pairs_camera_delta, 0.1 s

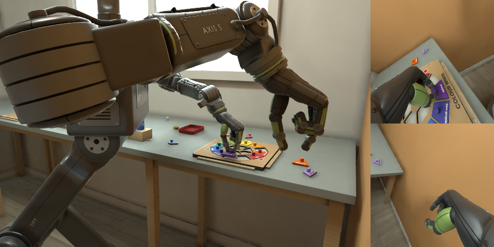R 197 36 496, 1 97 23, 100 -1 -2, 13, tips 15 27 124, 15 67 125, 7 44 74, -10 40 66, -22 39 60. L 171 95 1025, -3 99 13, -88 -9 47, 1, tips 15 -35 124, 16 -57 126, 7 -45 63, -10 -43 56, -22 -42 51. Base. Camera 372, 0 -97 -23

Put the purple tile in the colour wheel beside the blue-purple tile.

R: position x=+0 y=+0 z=+0 grip=-1 thumb thumb_x=+0 thumb_y=+0 thumb_z=+0 index index_x=+0 index_y=+0 index_z=+0 middle middle_x=+0 middle_y=+0 middle_z=+0 ring ring_x=+0 ring_y=+0 ring_z=+0 little little_x=+0 little_y=+0 little_z=+0 | L: position x=+1 y=+3 z=+3 rotation rx=-0.1 ry=-0.1 rz=+0.0 grip=-1 thumb thumb_x=+1 thumb_y=-9 thumb_z=-3 index index_x=+1 index_y=+9 index_z=-3 middle middle_x=+0 middle_y=+0 middle_z=+0 ring ring_x=+0 ring_y=+1 ring_z=+0 little little_x=+1 little_y=+1 little_z=+0
